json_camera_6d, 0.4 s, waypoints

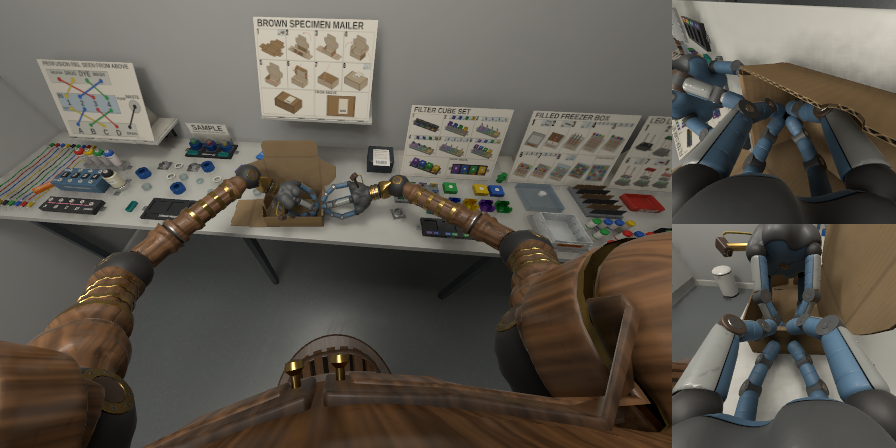R -35 -76 900, -94 23 26, 22 -21 95, 29, tips 0 -28 179, 23 -5 178, 1 21 178, -21 -1 178. L -89 -63 924, 73 34 59, -44 90 1, 10, tips 0 17 179, 12 1 177, -2 -13 177, -17 0 179. Base. Head -8 56. Camera 765, 0 -57 -82
{"right": {"position": [-0.035, -0.076, 0.900], "rotation": [-0.272, -0.950, -0.152, 0.217, -0.214, 0.952], "gripper": 0.029, "thumb": [0.000, -0.028, 0.179], "index": [0.023, -0.005, 0.178], "middle": [0.001, 0.021, 0.178], "ring": [-0.021, -0.001, 0.178]}, "left": {"position": [-0.089, -0.063, 0.924], "rotation": [0.529, 0.268, -0.806, -0.436, 0.900, 0.013], "gripper": 0.010, "thumb": [0.000, 0.017, 0.179], "index": [0.012, 0.001, 0.177], "middle": [-0.002, -0.013, 0.177], "ring": [-0.017, 0.000, 0.179]}, "base": [0.000, 0.000, 0.000], "head": [-0.138, 0.969]}

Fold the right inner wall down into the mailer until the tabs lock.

{"right": {"position": [-0.046, -0.064, 0.908], "rotation": [-0.380, -0.916, -0.125, 0.304, -0.252, 0.919], "gripper": 0.009, "thumb": [0.000, -0.021, 0.176], "index": [0.017, 0.000, 0.175], "middle": [0.001, 0.016, 0.175], "ring": [-0.016, 0.000, 0.176]}, "left": {"position": [-0.082, -0.059, 0.926], "rotation": [0.523, 0.267, -0.809, -0.444, 0.896, 0.009], "gripper": 0.035, "thumb": [0.000, 0.017, 0.178], "index": [0.041, -0.008, 0.187], "middle": [0.009, -0.038, 0.187], "ring": [-0.017, 0.000, 0.179]}, "base": [0.000, 0.000, 0.000], "head": [-0.138, 0.969]}
